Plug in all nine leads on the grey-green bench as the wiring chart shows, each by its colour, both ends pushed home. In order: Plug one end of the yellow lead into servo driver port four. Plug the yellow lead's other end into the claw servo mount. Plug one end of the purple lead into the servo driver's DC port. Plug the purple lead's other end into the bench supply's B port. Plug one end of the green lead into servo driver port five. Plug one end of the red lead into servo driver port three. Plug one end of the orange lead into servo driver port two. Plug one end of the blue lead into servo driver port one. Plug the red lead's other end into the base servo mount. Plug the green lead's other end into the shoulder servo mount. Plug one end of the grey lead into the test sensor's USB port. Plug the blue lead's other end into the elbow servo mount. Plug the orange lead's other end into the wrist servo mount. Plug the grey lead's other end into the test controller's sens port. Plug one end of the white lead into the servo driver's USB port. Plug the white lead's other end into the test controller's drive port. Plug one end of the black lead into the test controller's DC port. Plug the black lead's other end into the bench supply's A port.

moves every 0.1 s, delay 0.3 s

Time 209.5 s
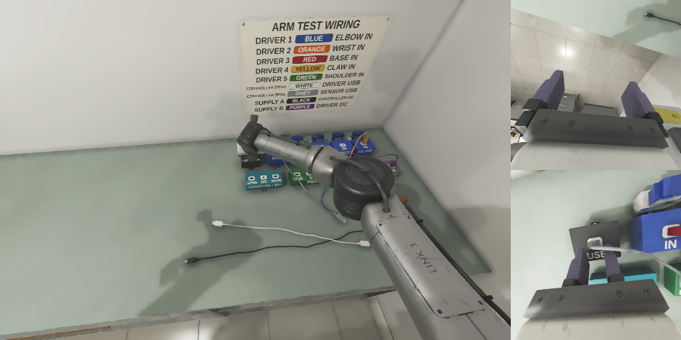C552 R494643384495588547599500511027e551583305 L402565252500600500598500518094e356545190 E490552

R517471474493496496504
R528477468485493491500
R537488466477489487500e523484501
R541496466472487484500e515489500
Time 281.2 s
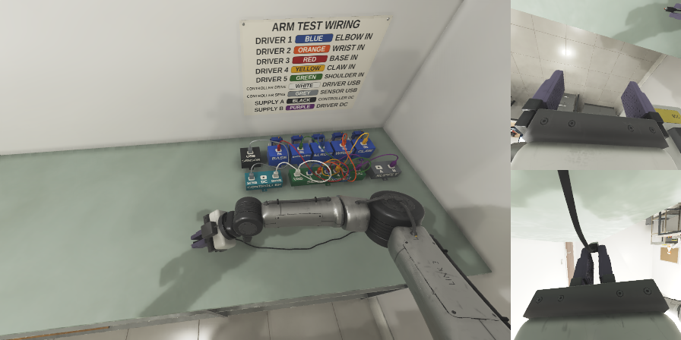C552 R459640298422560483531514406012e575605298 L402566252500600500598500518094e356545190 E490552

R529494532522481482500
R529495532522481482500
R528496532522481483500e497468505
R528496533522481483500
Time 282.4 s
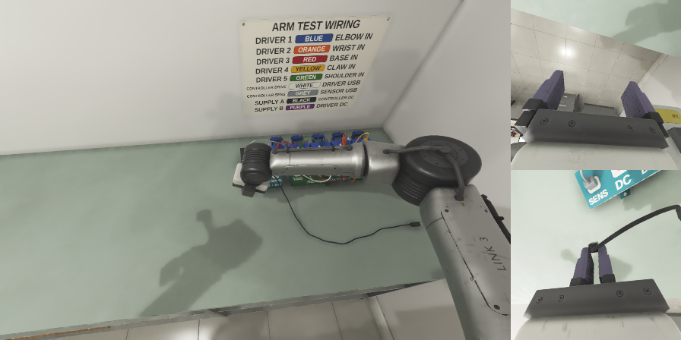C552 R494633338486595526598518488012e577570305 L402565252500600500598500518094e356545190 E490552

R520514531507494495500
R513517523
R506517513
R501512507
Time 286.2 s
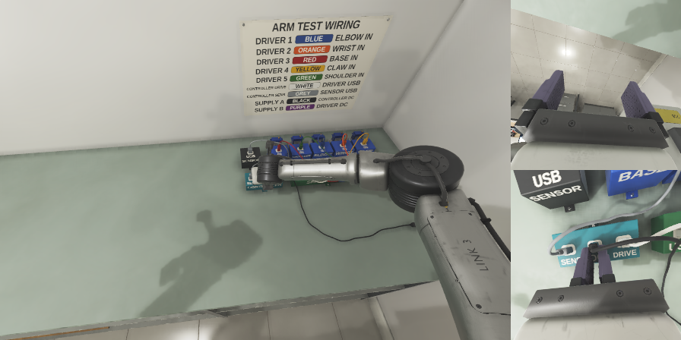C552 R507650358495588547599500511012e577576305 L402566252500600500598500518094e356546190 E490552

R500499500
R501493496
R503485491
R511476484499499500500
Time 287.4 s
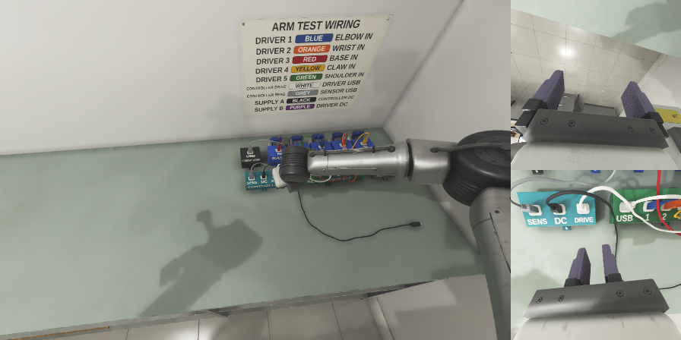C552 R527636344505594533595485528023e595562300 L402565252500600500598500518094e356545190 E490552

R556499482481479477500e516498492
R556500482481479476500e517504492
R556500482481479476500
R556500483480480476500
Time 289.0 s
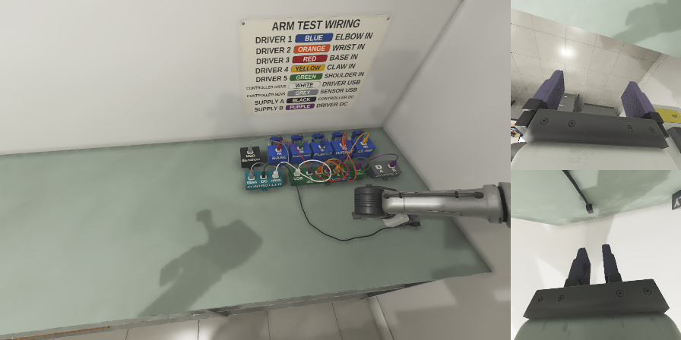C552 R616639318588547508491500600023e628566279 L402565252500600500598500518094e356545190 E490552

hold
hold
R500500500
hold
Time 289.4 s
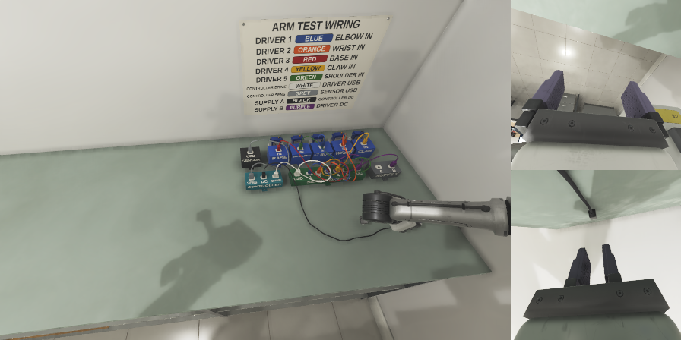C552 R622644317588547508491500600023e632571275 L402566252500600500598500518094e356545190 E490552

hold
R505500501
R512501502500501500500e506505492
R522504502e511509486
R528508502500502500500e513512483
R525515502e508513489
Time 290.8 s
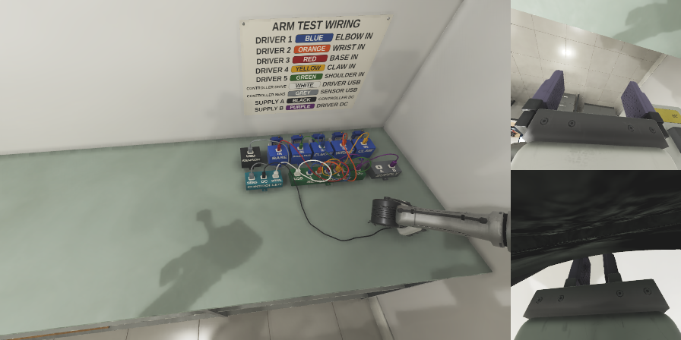C552 R635656319588547506493500600023e635579271 L402565252500600500598500518094e356545190 E490552

R500501500500500500477
hold
hold
hold
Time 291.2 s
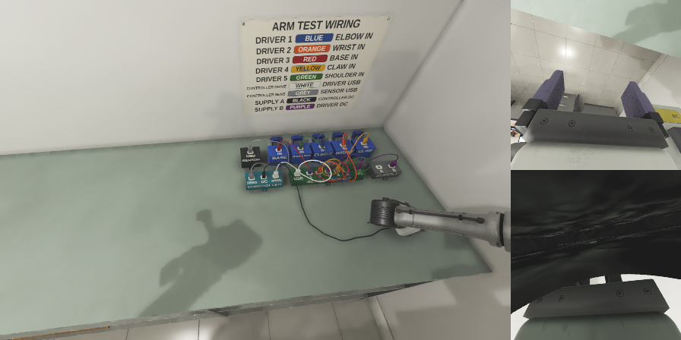C552 R634657319588547506493500600023e634579272 L402565252500600500598500518094e356545190 E490552

hold
hold
hold
hold
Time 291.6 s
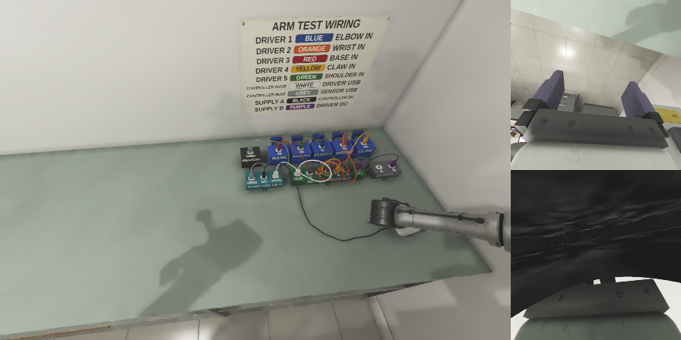C552 R634657319588547506493500600012e634579272 L402565252500600500598500518094e356545190 E490552

R500492500
R500483500501501501500
R499472503503504504500
R498467507507508508500
R497469512512513514500
R496476515516517519500
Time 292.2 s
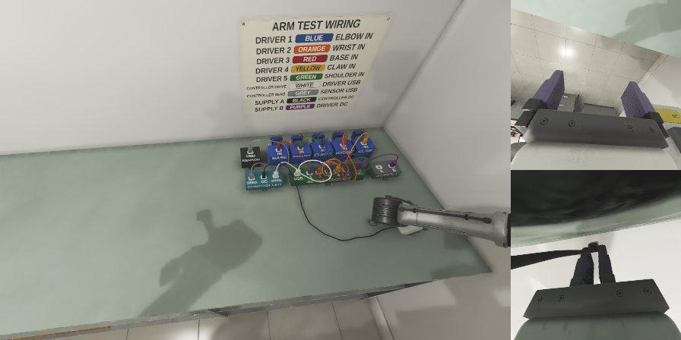C552 R634652319588548506494499600012e635578270 L402565252500600500598500518094e356545190 E490552

R494483519518519521500
R493487523518520522500
R493489526519520522500e501493499
R493490527519520522500
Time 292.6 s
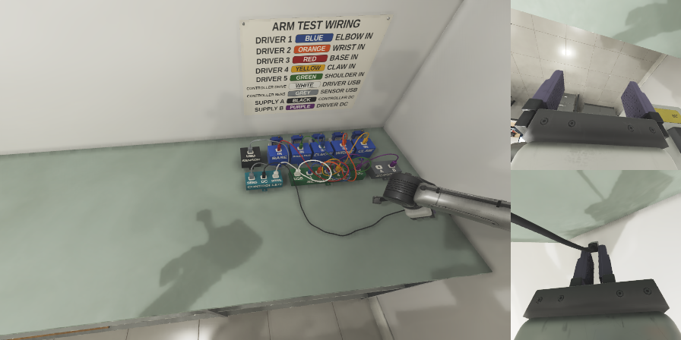C552 R633641324576565500516482597012e640573265 L402565252500600500598500518094e356545190 E490552

R492492527519519522500
R492494528518519522500
R492494529518519521500
R492495530518519521500
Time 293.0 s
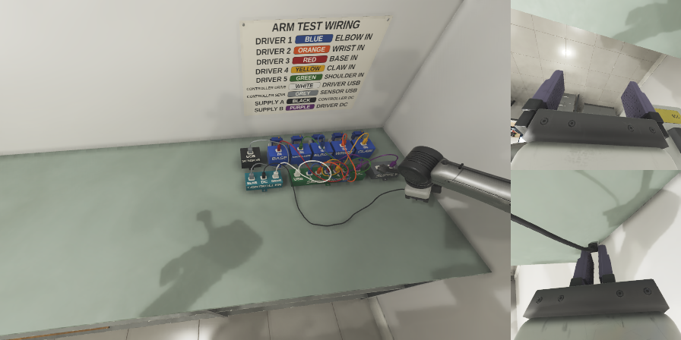C552 R630637334552586501550469581012e640571264 L402566252500600500598500518094e356545190 E490552

R492495530519519522500
R492496530519520522500
R493497530519520522500
R493499531518519521500
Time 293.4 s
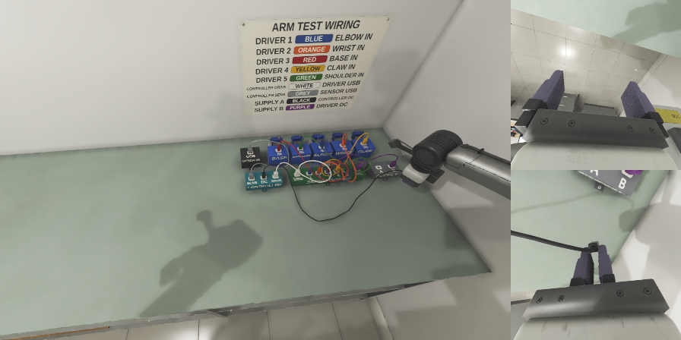C552 R626634347526596514578471555012e640572265 L402566252500600500598500518094e356545190 E490552

R493502531517517519500
R493506530515515517500e495504507
R495513527510510511500
R496518523505505505500
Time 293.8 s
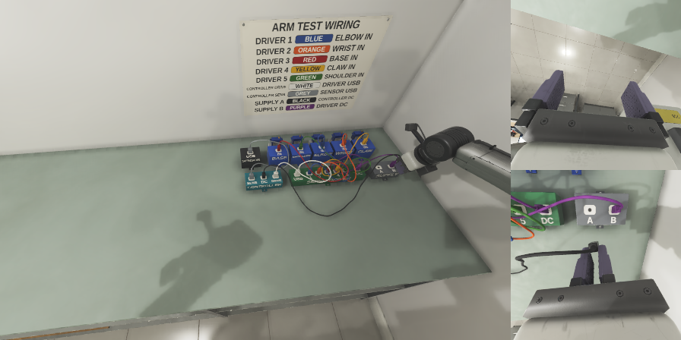C552 R623633359503594535596488524012e640574265 L402566252500600500598500518094e356545190 E490552

R497518515502501502500
R498513508
R500508503
hold
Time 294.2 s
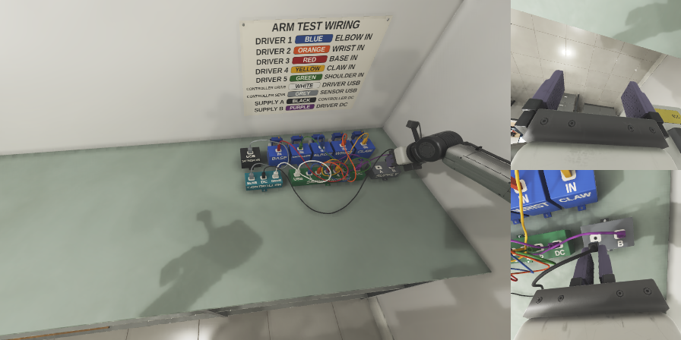C552 R621639370495589546599500511012e636576269 L402566252500600500598500518094e356545190 E490552

hold
hold
hold
R500505500
R500510500
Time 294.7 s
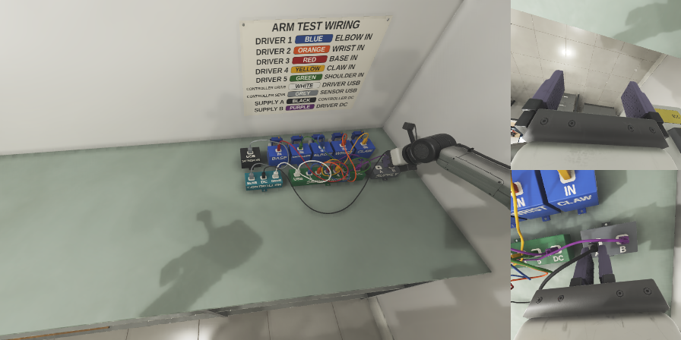C552 R621641371494588547599500511012e634578272 L402566252500600500598500518094e356545190 E490552

R499513500
R499512500
R500510500
R501508499
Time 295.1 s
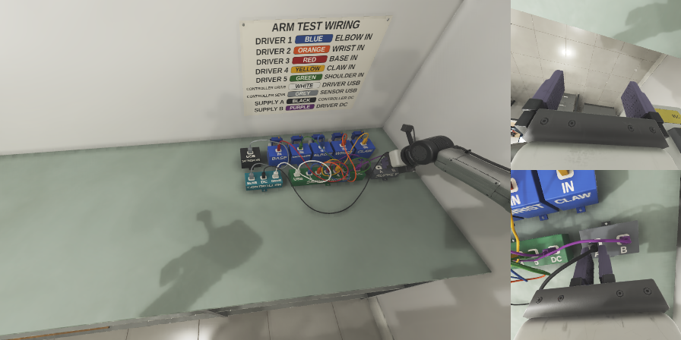C552 R621644371495588546599500511012e634579272 L402566252500600500598500518094e356545190 E490552

R500507500
R500507500
R500506500500501499500
hold
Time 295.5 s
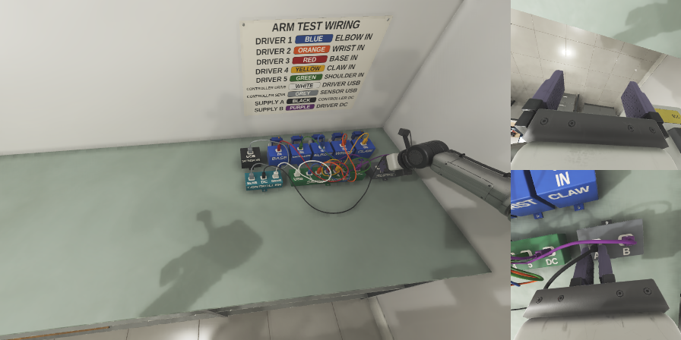C552 R621648371495588546599500511012e633581273 L402566252500600500598500518094e356545190 E490552

hold
hold
R501505499
hold
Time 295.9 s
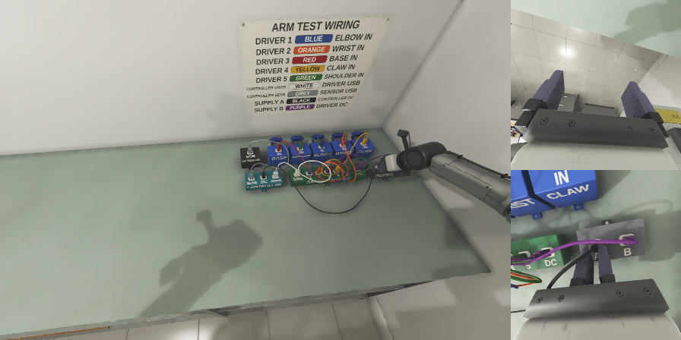C552 R621649371495588547599500511012e633581273 L402566252500600500598500518094e356545190 E490552

R501507498
R501508498
R501510498
R501511498
hold
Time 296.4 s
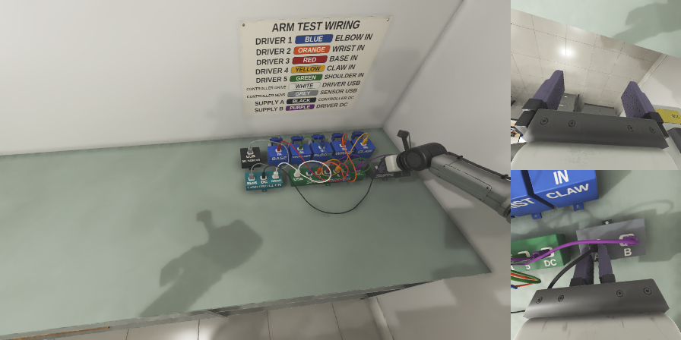C552 R621649371495588548599500511012e633582272 L402566252500600500598500518094e356545190 E490552

hold
hold
R501503498
R501501498498500499511
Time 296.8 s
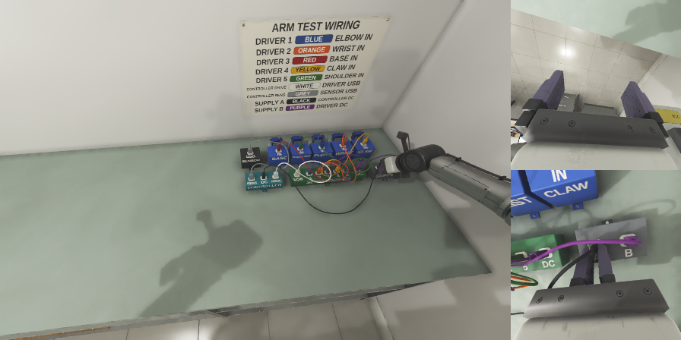C552 R621651371495588548599500511012e633582272 L402566253500600500598500518094e356545190 E490552

R501500498
R501500498499500500500
hold
R500499499
R500494497
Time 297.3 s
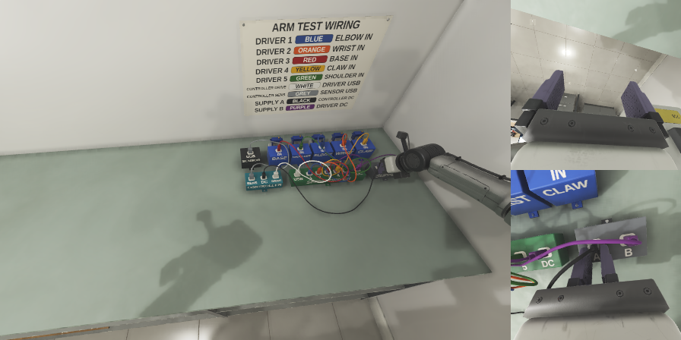C552 R621651371495588547599500511021e633582273 L402566252500600500598500518094e356545190 E490552

R500486493
R497475486
R491467481501500500500
R478463476503500500500
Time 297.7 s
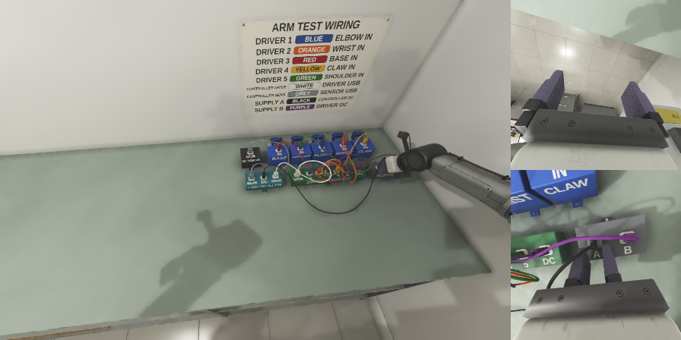C552 R621649370495588547599500511023e634582272 L402566252500600500598500518094e356545190 E490552

R464464473505500501500
R452467473507500501500e513487481
R447471475508500501500
R444473476508500501500
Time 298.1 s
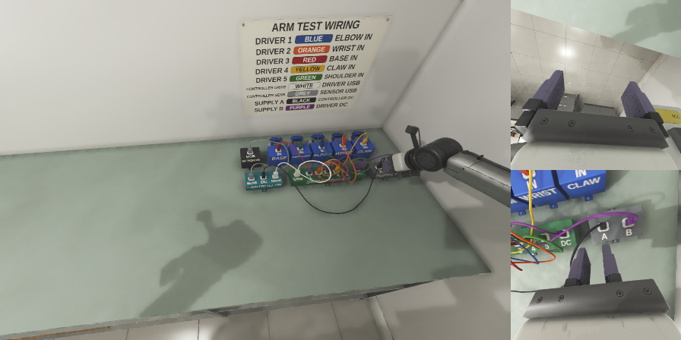C552 R615636361495587549599499511023e640576264 L402566252500600500598500518094e356545190 E490552

R443476476507500501500
R442478476507499501500
R444480477507499501500
R450483478506500501500
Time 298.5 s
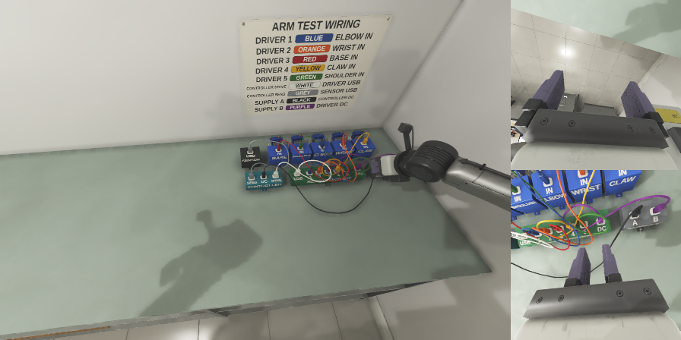C552 R594623351495581559599499510023e644572258 L402565252500600500598500518094e356545190 E490552

R456487479504500501500e491495516
R466493480e491497513
R477499482e495500508
R488506486e497503504
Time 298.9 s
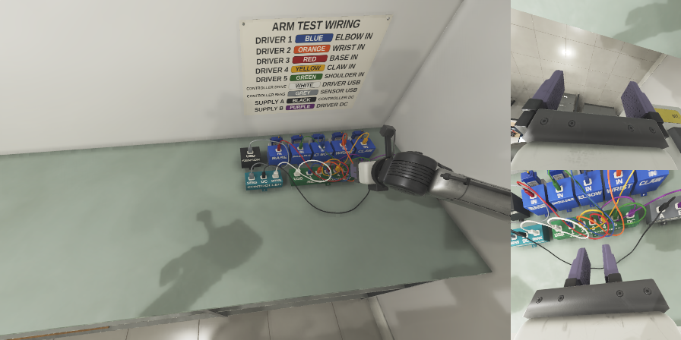C552 R572615341493575566599499511023e642572262 L402565252500600500598500518094e356545190 E490552

R495507490
R499505495
R501502498
hold
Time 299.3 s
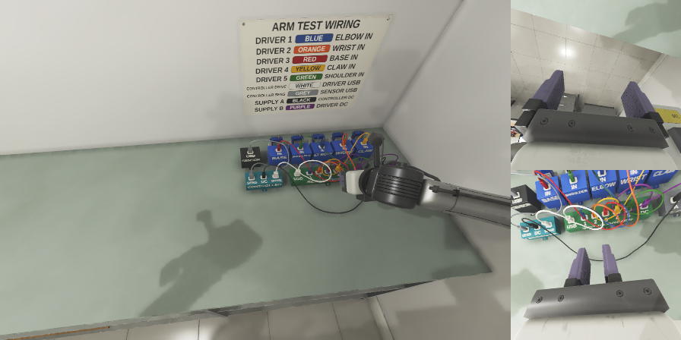C552 R564615334493575566599500511023e639572266 L402565252500600500598500518094e356545190 E490552

hold
hold
hold
hold
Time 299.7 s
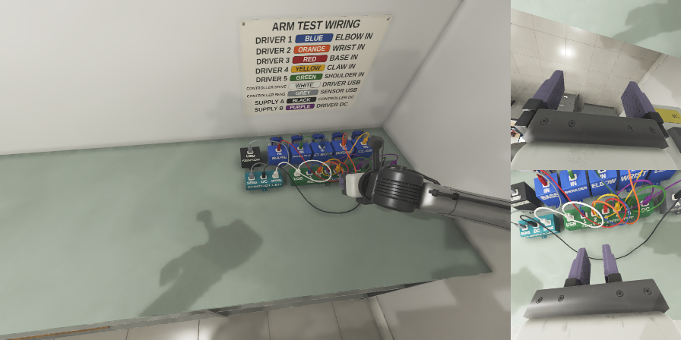C552 R564616333493575566599500511023e639572266 L402565252500600500598500518094e356545190 E490552

hold
hold
hold
hold
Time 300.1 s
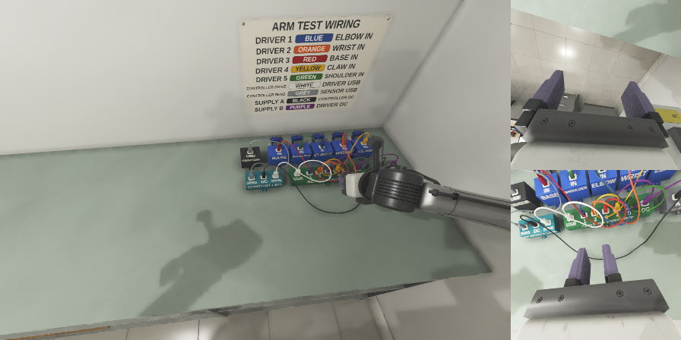C552 R564616333493575566599500511023e639572266 L402565252500600500598500518094e356545190 E490552

hold
hold
hold
hold
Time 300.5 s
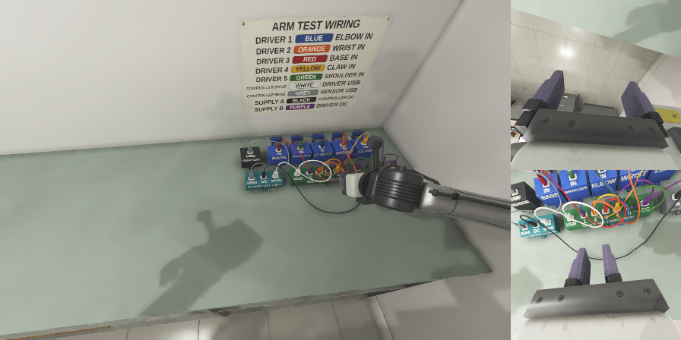C552 R564616333493575566599500511023e639572266 L402565252500600500598500518094e356545190 E490552

done
